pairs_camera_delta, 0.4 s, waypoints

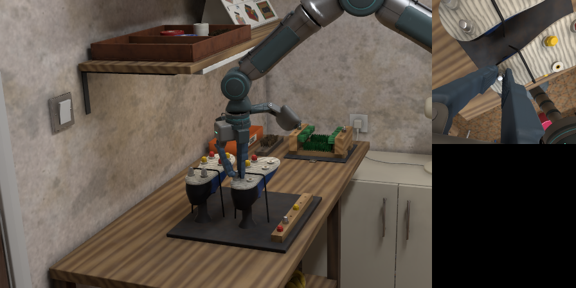R 61 78 1711, 3 94 34, 94 -14 30, 13. Camera 1557, -5 -96 -29

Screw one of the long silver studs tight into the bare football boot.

position x=-1 y=+4 z=-6 rotation rx=-1.6 ry=+50.3 rz=+17.5 grip=-5
